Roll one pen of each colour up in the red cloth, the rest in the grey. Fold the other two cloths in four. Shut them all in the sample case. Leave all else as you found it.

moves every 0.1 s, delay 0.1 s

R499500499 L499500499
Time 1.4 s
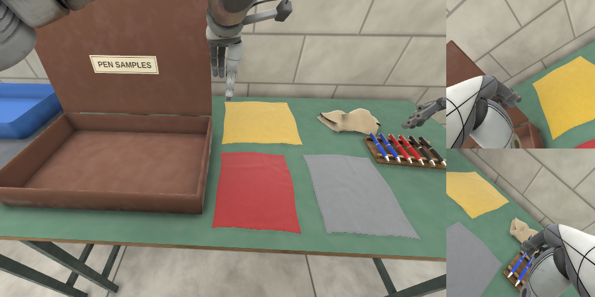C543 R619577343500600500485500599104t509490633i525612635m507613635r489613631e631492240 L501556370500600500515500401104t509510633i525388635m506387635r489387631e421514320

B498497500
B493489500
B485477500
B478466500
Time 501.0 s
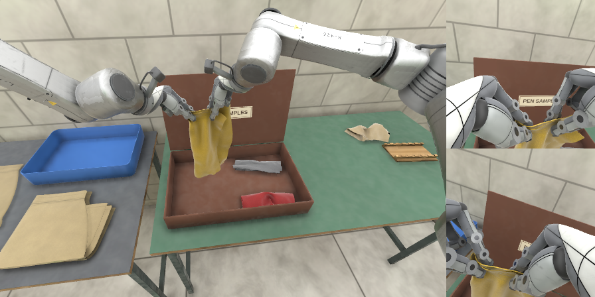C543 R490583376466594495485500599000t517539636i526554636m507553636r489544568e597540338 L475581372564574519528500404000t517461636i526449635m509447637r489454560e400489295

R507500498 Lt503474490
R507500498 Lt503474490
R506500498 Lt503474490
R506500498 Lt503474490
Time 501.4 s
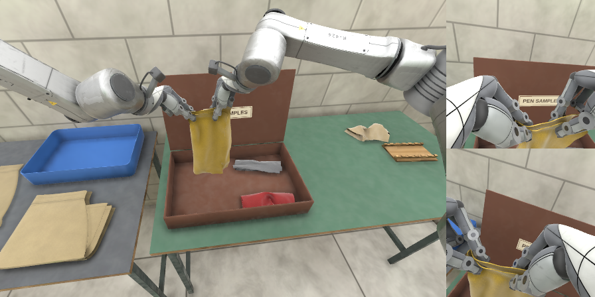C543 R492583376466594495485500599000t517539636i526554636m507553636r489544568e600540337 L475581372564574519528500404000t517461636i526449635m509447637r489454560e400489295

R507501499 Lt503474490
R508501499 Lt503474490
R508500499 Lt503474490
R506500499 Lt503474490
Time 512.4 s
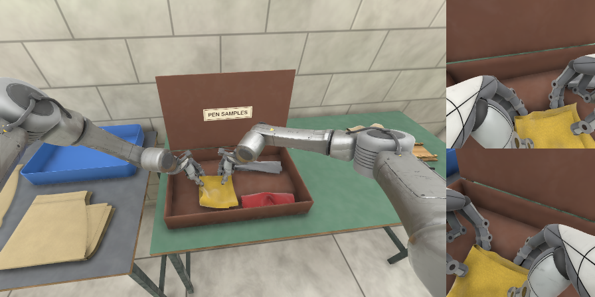C543 R497663380470590469486528595035t514525634i525576635m507576635r489544571e591583336 L476662377556581484514472405035t514475634i526424635m507424635r489457571e407551323

R499499512503500500500 L498500512504500501500
R498498516504500500500 L498499516504500500500
R498495518504500501500 L497496518504500500500
R499490516504500501500 L496490516505500500500
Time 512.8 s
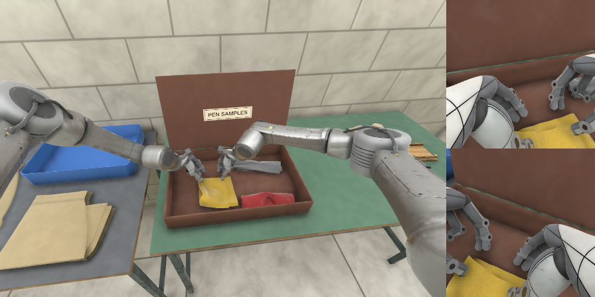C543 R496663386469591473485523596035t514525634i525576635m507576635r489544571e589583337 L475662383556582488514477404035t514475634i526424635m507424635r489457571e407553323

R501485512504500500500 L495485512505499499500
R503481508504500500500 L495481506504499498500
R505480503503500501500 L494480502503500497500
R508480500 L492480498502500497500
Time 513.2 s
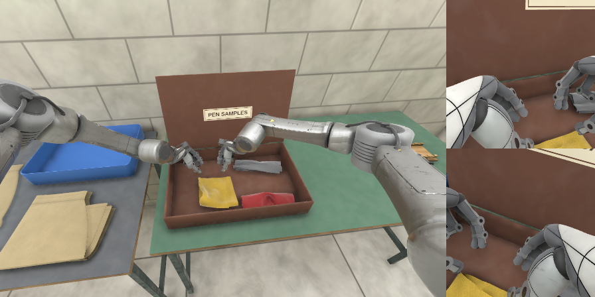C543 R496656391469592478485518597035t514525634i525576635m507576635r489544571e589580338 L473655388557582494515482403035t514475634i526424635m507424635r489457571e405551322

R510481498501500500500 L491481496
R510481497501500500500 L491482494501499498500
R511482496501500500500 L490482493501500497500
R511482495 L490482492501500497500
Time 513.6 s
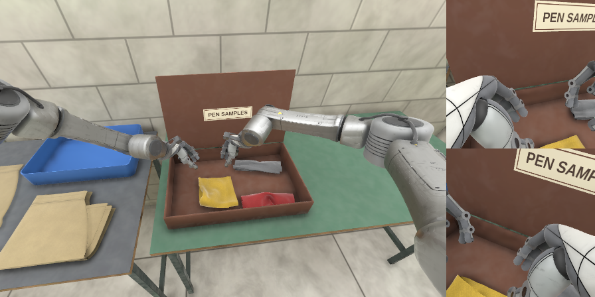C543 R500648391468593480485516598035t514525634i525576635m507576635r489544571e594574337 L469647387559580496515484402035t514475634i526424635m507424635r489457571e399546319

R510482495 L489483492501500498500
R511481495501500500500 L490482492501500498500
R512482495 L490482493501500498500
R511482495 L490482493501500497500
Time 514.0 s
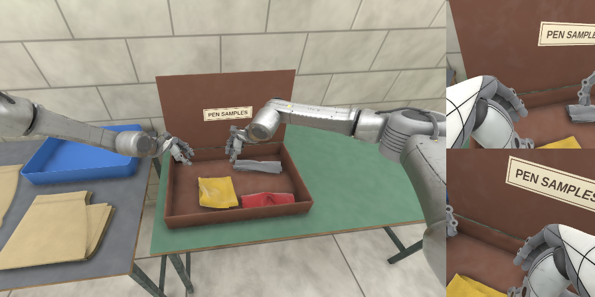C543 R505640390468593481485515598035t514525634i525576635m507576635r489544571e600569336 L464639384562578498515485402035t514475634i526424635m507424635r489457571e391542314

R511483496 L491483493
R509485496501500500500 L491485493500500498500
R508488496 L494488495501499498500
R506491497 L496492495
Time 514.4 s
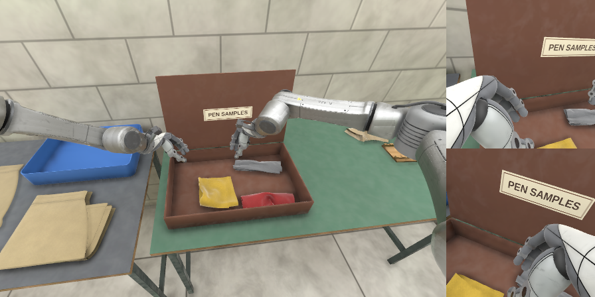C543 R510633389468593482485514598035t514525634i525576635m507576635r489544571e605565334 L461632381564577499515486402035t514475634i526424635m507424635r489457571e385538309

R503494498 L497495497
R501498499
hold
L500500499
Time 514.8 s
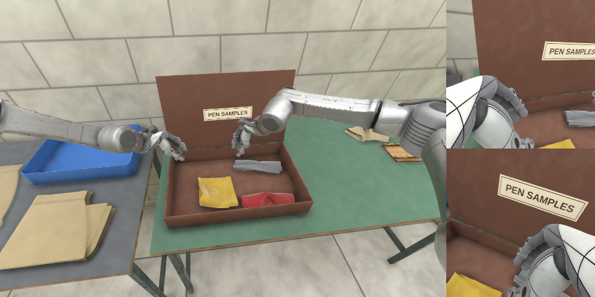C543 R511631388468593482485514598035t514525634i525576635m507576635r489544571e607563333 L460630381565576499515486402035t514475634i526424635m507424635r489457571e383537307

hold
hold
R507498494502501498500t500498500i500502500m500502500 L495497492500500497500t500502500i500498500m500498500
R514495490504503497500t499495500i500505500m500505500 L489494485500499493500t499505500i500495500m500495500
R520491485506505495500t499493500i500507500m500507500 L483491477501499490500t499507500i500493500m500493500
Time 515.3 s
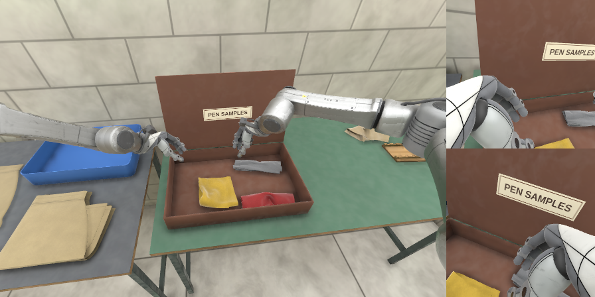C543 R513630387469594484487512598037t514524634i525577635m507577635r489544571e608562333 L458629379567574499515486402036t514476634i526423635m507422635r489457571e381538305

R524490481507506494500 L480489473501498488500
R527490480507506493500 L478489472501498487500
R528490481507506493500 L479488472501498487500
R527490481507506493500 L478488472501499487500
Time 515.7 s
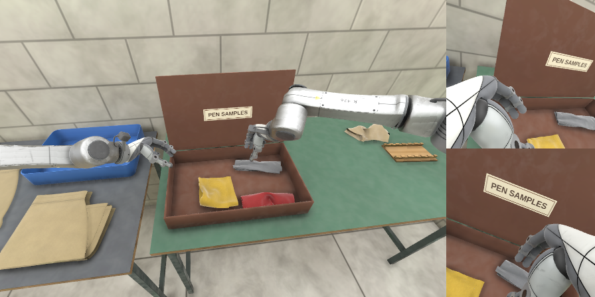C543 R524626381476597497496502600049t513518634i525583635m507583635r489544571e616557328 L451624369578562503515485402049t513482634i526417635m507416635r489457571e364550289

R527491481507506493500 L479488472501499487500e473555440
R527491481507506493500 L478489471501498486500e480556438
R527491481507506493500 L479489472501498486500e487552441
R524492483506506494500 L481491475501498488500e494545449
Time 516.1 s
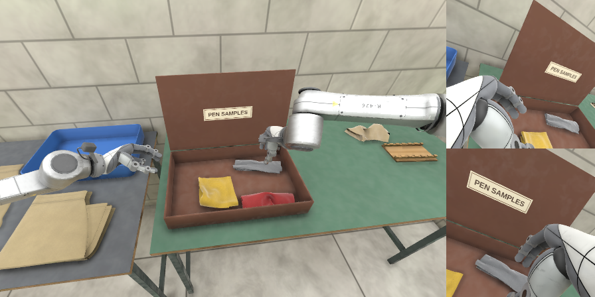C543 R536622375485598510504491599049t513518634i525583635m507584635r489544571e623552322 L443618357588547506515484402049t513482634i526417635m507416635r489457571e353570264

R521493486505505495500 L485492479500499490500e499538458
R516495490503504496500 L489494484500499492500
R511498492502503496500 L492497489500499494500
R506499495 L496499494
